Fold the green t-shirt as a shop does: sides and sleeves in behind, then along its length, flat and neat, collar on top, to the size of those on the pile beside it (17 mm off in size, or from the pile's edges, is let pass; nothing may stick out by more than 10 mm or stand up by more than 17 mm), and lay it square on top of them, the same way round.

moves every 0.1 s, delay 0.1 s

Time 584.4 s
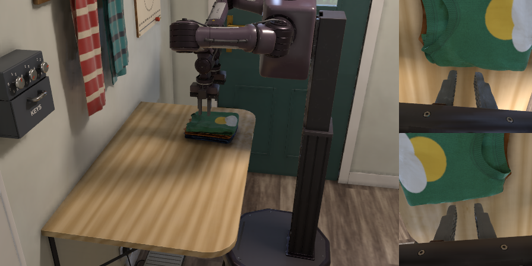C528 R512684677500600500402500522025e528585742 L503684638500600500598500478025e489585572

hold
hold
hold
R500500500
hold
hold
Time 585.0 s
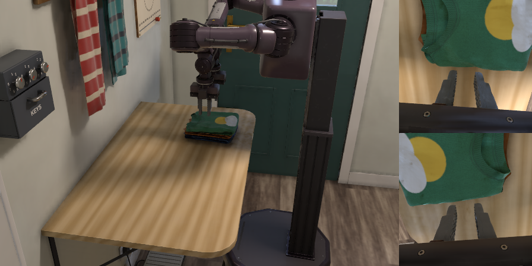C528 R511684677500600500402500522025e528585742 L503684638500600500597500478025e489585572

R492506501500500498503 L492506503500500499504
R482512502499500497507 L483512506499500497507
R479514502499501497500 L480514507499500496500
R480513502499501497511 L481513508499500497511
R483512502499500497500e493503490 L484512507499501497500
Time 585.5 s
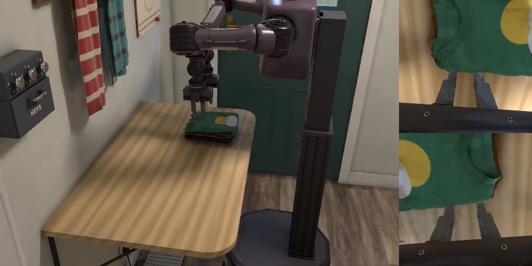C528 R504689677504600499403504523036e527588740 L496689640504600499597495478027e488587574

R486511501500500497503e492505489 L487511506499501497505
R487509501500500497500e492507491 L488510505500500498500
R490510501499500497504e494507492 L490510504500500498503
R493509501 L493509502499500498500
R496509500499500498500 L496508502499500498500
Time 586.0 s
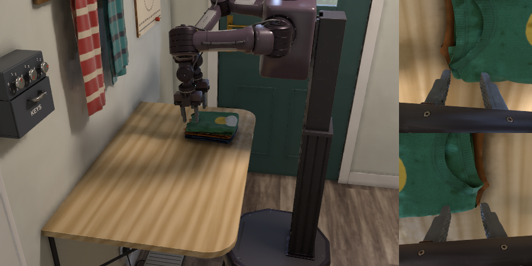C528 R495696678511599497403511523043e523591734 L488696643510599497597489477043e488592581

R498508500 L499507501500500498500
R501507500500500498500 L501508500500500498500
R502506499500500498500 L502507499500500498500
R501506499499500498500 L501506499
R501506500 L501506500499500499500
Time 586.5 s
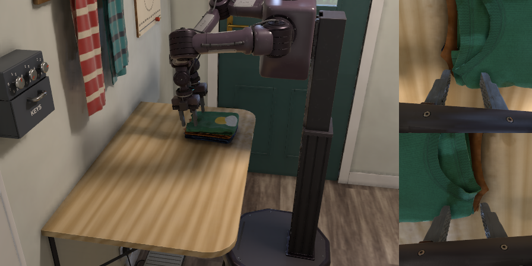C528 R495700678515599497404515522043e522594733 L487700644514599497596485477043e487594582

R501506500500500499500 L501506500499500498500
R501505500500500499500 L501505500e500500506
R501505500500500499500 L501504500500500499500e500502505
R501504500500500499500 L501503499500500499500e499503506
R501503500500500499500 L501504499500500499500e500503504
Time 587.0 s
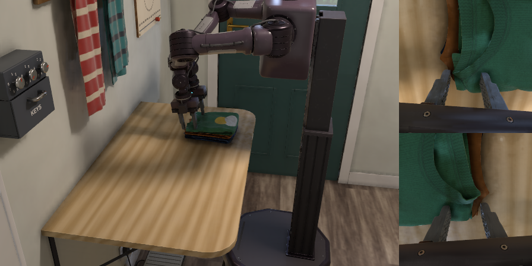C528 R495703678517598496404518522043e521596731 L488703644517598496596482477043e487596585

R501503500
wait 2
L501500500
R501501500500500500500
R501500500
R502500500500500500497 L501500500500500499496
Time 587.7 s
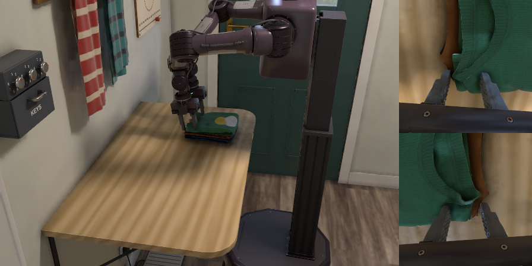C528 R495704678518598496404519522043e521596731 L487704644518598496596482477043e488596585

R502500500500500499500
L502500499
L503500499499500499497
R503500500500500499500
R503500500499500499497 L502500500500500499497
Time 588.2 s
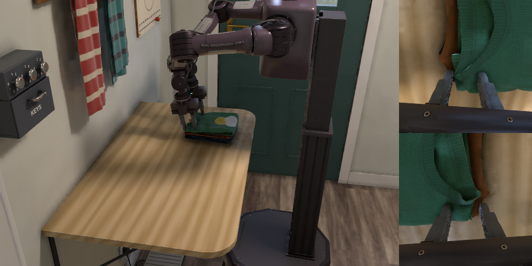C528 R495704678519598496405520522040e521597730 L488704644519598495595480478036e488596585

R503500499499500498500 L503500499500500498500
R503500499500500497497 L504499499499500497497
R504501499500500497500 L504499499499500497500
R504501499499500497497 L503500499499500497497
R505501499499500497500 L503500499499500496500
